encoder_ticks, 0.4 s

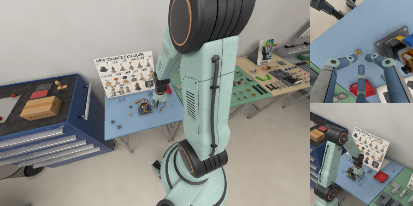R joints 19 15 132 5 26 -28, 321 -116 72, 0 0 -100, 100 8 0, 22, tips 0 -19 147, 16 9 147, -17 9 146. Torso joints 287. Base. Camera 28 164 678, 45 -36 -82, -63 -77 0
2265,2220,3551,2109,2342,1724,22,0,-19,147,16,9,147,-17,9,146,287,0,0,2048

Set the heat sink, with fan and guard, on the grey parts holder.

2206,2126,3496,2074,2488,1982,22,0,-19,147,16,9,147,-17,9,146,287,0,0,2048
